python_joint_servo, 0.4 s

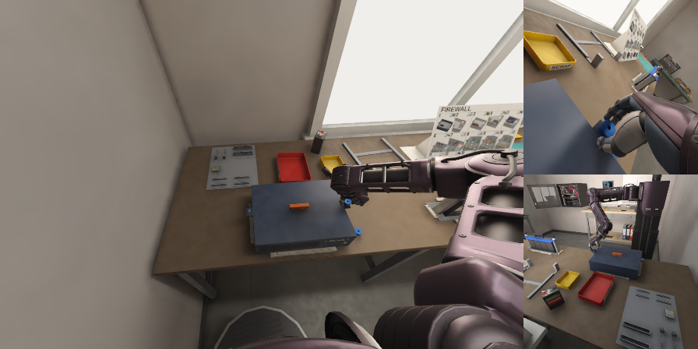R joints 95 65 -130 108 51 -81 140, 417 -396 102, 0 1 -100, 13 -99 -1, 27, tips 13 20 104, 21 60 106, 5 59 105, -9 33 52, -18 34 46. Torso joints 751. Base. Head -12 48. Camera 128 -20 650, 65 -14 -74, -21 -98 0
arm.servo_j([1.650, 1.128, -2.275, 1.882, 0.888, -1.411, 2.435])
arm.gripper.move(0.027)
arm.move_thumb(0.013, 0.020, 0.104)
arm.move_index(0.021, 0.060, 0.106)
arm.move_middle(0.005, 0.059, 0.105)
arm.move_ring(-0.009, 0.033, 0.052)
arm.move_little(-0.018, 0.034, 0.046)
torso.move(0.751)
base.move(0.000, 0.000, 0.000)
head.move(-0.211, 0.837)

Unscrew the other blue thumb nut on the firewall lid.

arm.servo_j([1.759, 0.850, -2.503, 1.511, 1.588, -1.417, 2.886])
arm.gripper.move(0.029)
arm.move_thumb(0.012, 0.019, 0.104)
arm.move_index(0.020, 0.060, 0.105)
arm.move_middle(0.006, 0.060, 0.105)
arm.move_ring(-0.009, 0.034, 0.054)
arm.move_little(-0.018, 0.033, 0.049)
